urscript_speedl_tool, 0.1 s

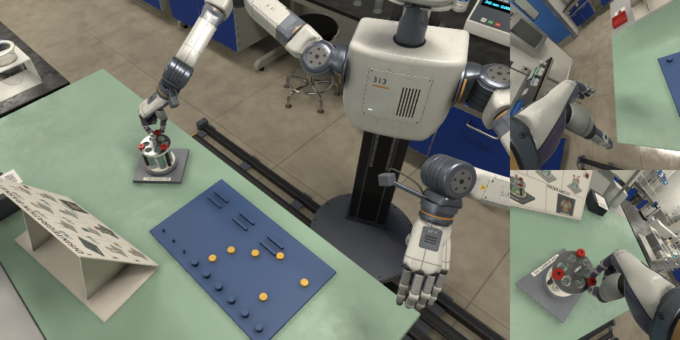R -363 883 989, 0 100 1, -99 0 -14, 5, tips 12 33 125, 18 62 126, 7 44 69, -10 41 63, -22 41 56. L 265 778 407, 0 100 0, 36 0 93, 96, tips 15 12 123, 21 -106 124, 4 -106 125, -13 -107 122, -28 -104 102. Base. Camera 1008, -4 74 67, 100 6 0

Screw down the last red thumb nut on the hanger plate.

speedl(in_tool([0.000, 0.000, 0.000, 0.00, 0.00, 0.00]), a=5) # right
rq_move(255) # right
set_thumb([0.000, 0.000, 0.000]) # right
set_index([-0.015, -0.006, 0.002]) # right
set_middle([0.000, 0.000, 0.000]) # right
set_ring([0.000, 0.000, 0.000]) # right
set_little([0.000, 0.000, 0.000]) # right
speedl(in_tool([0.000, 0.000, 0.000, 0.00, 0.00, 0.00]), a=5) # left
rq_move(0) # left
set_thumb([0.000, 0.000, 0.000]) # left
set_index([0.000, 0.000, 0.000]) # left
set_middle([0.000, 0.000, 0.000]) # left
set_ring([0.000, 0.000, 0.000]) # left
set_little([0.000, 0.000, 0.000]) # left
set_base([0.000, 0.000, 0.00])
